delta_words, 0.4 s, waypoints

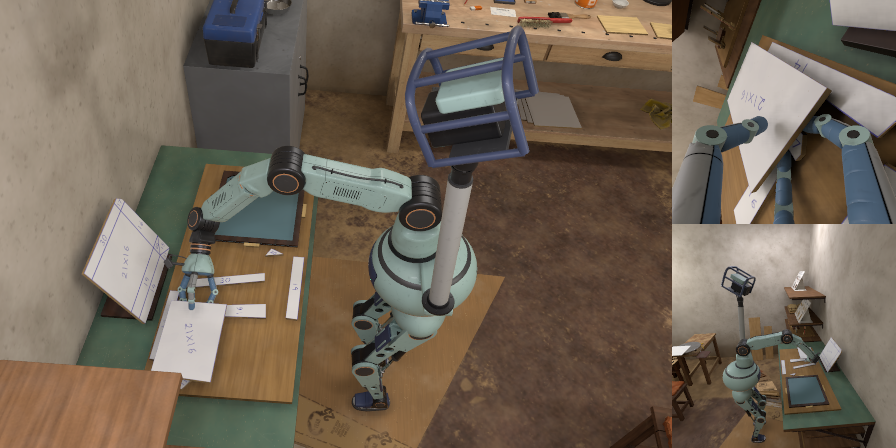R -332 1400 867, -4 54 -84, 3 84 54, 44, tips 0 -30 146, 26 15 146, -26 15 146. Base. Camera 1443, 4 76 65, 100 -6 0

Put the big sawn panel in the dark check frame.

R near 4 tipnear 4 open 1t500500500i500500500m500500500 B500500500
